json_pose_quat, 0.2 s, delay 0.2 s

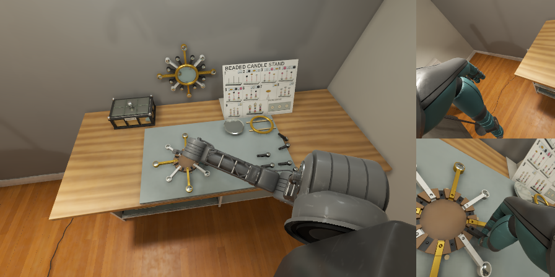R 374 -455 48, -10 14 -99, 10 -98 -15, 0, tips 15 36 125, 16 57 125, 6 44 65, -10 41 58. L 548 119 442, 0 0 -100, -100 0 0, 96, tips 15 12 123, 21 -106 124, 4 -106 125, -13 -107 122. Base. Head -68 54. Camera 188 -68 815, 22 -55 -81, -93 -38 0
{"right": {"position": [0.374, -0.455, 0.048], "rotation": [0.074, -0.995, -0.053, 0.044], "gripper": 0.000, "thumb": [0.015, 0.036, 0.125], "index": [0.016, 0.057, 0.125], "middle": [0.006, 0.044, 0.065], "ring": [-0.010, 0.041, 0.058]}, "left": {"position": [0.548, 0.119, 0.442], "rotation": [0.000, 0.707, -0.707, 0.000], "gripper": 0.096, "thumb": [0.015, 0.012, 0.123], "index": [0.021, -0.106, 0.124], "middle": [0.004, -0.106, 0.125], "ring": [-0.013, -0.107, 0.122]}, "base": [0.000, 0.000, 0.000], "head": [-1.184, 0.940]}

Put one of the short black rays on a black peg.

{"right": {"position": [0.375, -0.457, 0.039], "rotation": [0.073, -0.994, -0.064, 0.047], "thumb": [0.016, 0.043, 0.122], "index": [0.017, 0.050, 0.123]}}
